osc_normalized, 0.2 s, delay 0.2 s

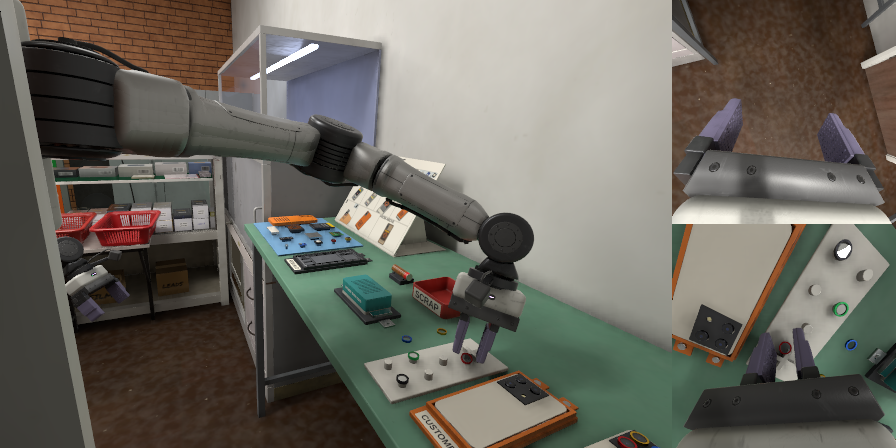R 210 -705 891, -24 21 -95, 24 96 15, 24. L 435 157 728, 5 -62 -78, -99 -14 4, 94. Base. Camera -291 -581 1208, 95 17 -27, 19 -98 3

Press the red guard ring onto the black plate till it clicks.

[0.000, 0.003, -0.019, 0.000, 0.000, 0.000, 0.49, 0.000, 0.000, 0.000, 0.000, 0.000, 0.000, -1.00, 0.000, 0.000, 0.000]
